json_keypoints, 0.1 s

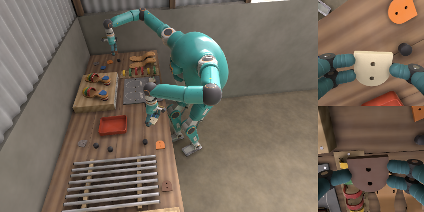R 449 -494 172, 0 -1 -100, -35 -94 1, 44, tips 0 -34 131, 12 28 130, -12 28 130. L 453 273 111, 2 3 -100, 81 59 4, 42, tips 0 32 130, 12 -27 130, -12 -27 130. Base. Camera 701 954 956, -28 -65 -71, -90 43 -4
{"right": {"points": [449.1, -493.0, 291.7, 460.7, -464.0, 171.5, 438.1, -524.0, 172.0], "thumb": [0.0, -33.7, 130.6], "index": [11.5, 27.6, 129.6], "middle": [-11.5, 27.5, 130.2]}, "left": {"points": [450.4, 270.0, 230.7, 478.1, 291.7, 111.9, 428.2, 255.1, 109.7], "thumb": [0.0, 32.1, 130.1], "index": [11.5, -27.1, 129.6], "middle": [-11.5, -26.6, 129.7]}, "base": [0.0, 0.0, 0.000]}

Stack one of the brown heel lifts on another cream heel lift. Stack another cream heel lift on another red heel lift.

{"right": {"points": [452.0, -493.2, 290.2, 460.6, -471.3, 170.0, 443.2, -517.3, 170.4], "thumb": [0.0, -24.3, 127.7], "index": [11.5, 21.2, 127.6], "middle": [-11.5, 20.8, 127.8]}, "left": {"points": [453.2, 269.5, 229.6, 474.4, 286.9, 110.5, 436.7, 259.2, 108.9], "thumb": [0.0, 24.7, 127.9], "index": [11.5, -21.6, 128.2], "middle": [-11.5, -22.0, 128.4]}, "base": [-16.1, 0.1, -0.003]}
